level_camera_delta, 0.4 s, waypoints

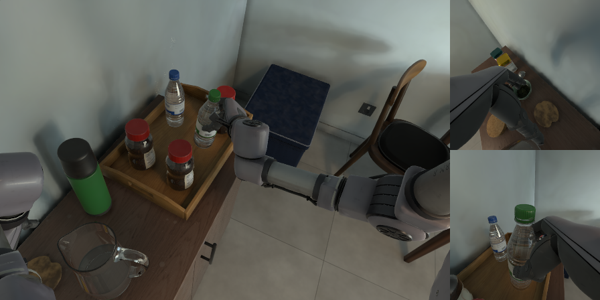R 29 624 601, -56 76 34, 33 -17 93, 55, tips 14 14 124, 24 85 126, 5 84 125, -14 79 121, -35 79 110. L -349 618 213, -4 97 22, 58 -16 80, 96, tips 15 12 123, 26 -105 124, 5 -106 125, -16 -106 122, -40 -102 103. Base. Camera 828, 9 78 62, 99 -11 0

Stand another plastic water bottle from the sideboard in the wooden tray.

R495561523499514504485t503524495i499486499m500491498r500500500l500500500 L500500500500500500500 B500500500
